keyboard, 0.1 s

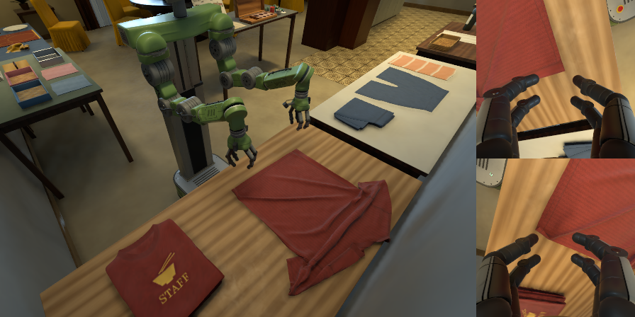R 6 705 671, 11 99 -7, 94 -13 -32, 49, tips 18 -32 147, 18 32 146, -18 32 146, -18 -32 147. L 290 705 932, 6 99 -11, -29 12 95, 48, tips 18 32 146, 18 -32 146, -18 -32 147, -18 32 146. Base. Camera 1694, -1 71 70, 100 2 0

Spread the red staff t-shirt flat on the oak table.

R> a3 f6 s1 q4 j1 x1 L> d1 f6 i1 e4 x1
